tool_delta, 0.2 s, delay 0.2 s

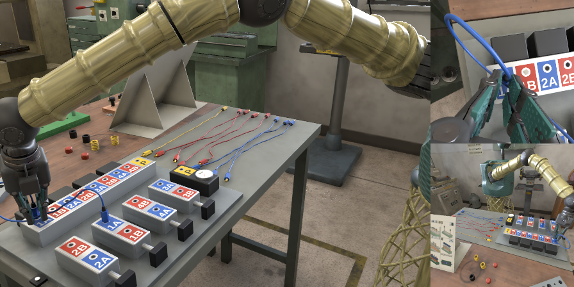R -390 455 657, -15 96 24, 85 0 53, 14. Camera 548, 0 42 91, 100 1 0

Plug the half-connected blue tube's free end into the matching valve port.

R495500519500498500487
